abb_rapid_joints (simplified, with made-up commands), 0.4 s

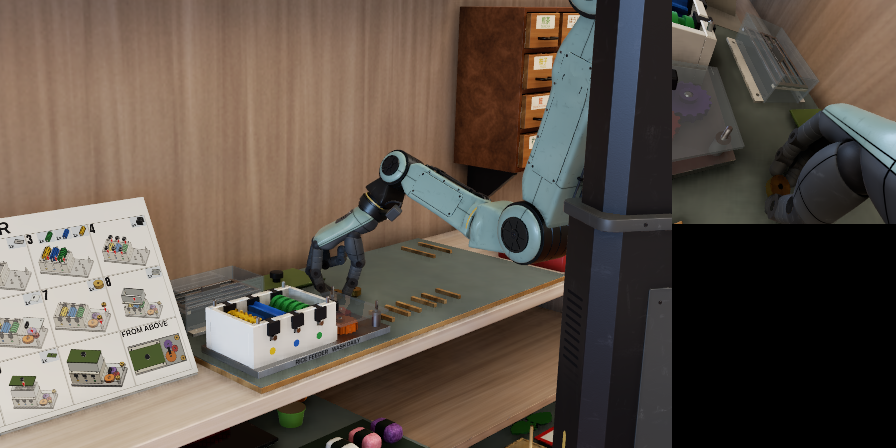R joints -24 12 92 28 -79 -49, 516 312 38, 0 0 -100, 29 96 0, 19, tips 19 36 149, 31 75 150, 8 74 150, -14 50 72. Torso joints 701. Base. Camera -1117 628 579, 95 -18 -24, -19 -98 1
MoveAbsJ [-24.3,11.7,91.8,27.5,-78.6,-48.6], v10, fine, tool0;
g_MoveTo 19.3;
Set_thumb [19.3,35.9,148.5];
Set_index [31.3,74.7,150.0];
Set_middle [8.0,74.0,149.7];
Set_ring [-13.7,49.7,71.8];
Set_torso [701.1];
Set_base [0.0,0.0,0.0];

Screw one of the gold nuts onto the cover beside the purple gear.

MoveAbsJ [-24.4,13.2,99.3,27.8,-87.4,-46.1], v150, fine, tool0;
g_MoveTo 4.7;
Set_thumb [20.3,44.9,146.6];
Set_index [29.9,70.4,148.5];
Set_middle [8.0,69.9,148.5];
Set_ring [-13.7,51.2,67.9];
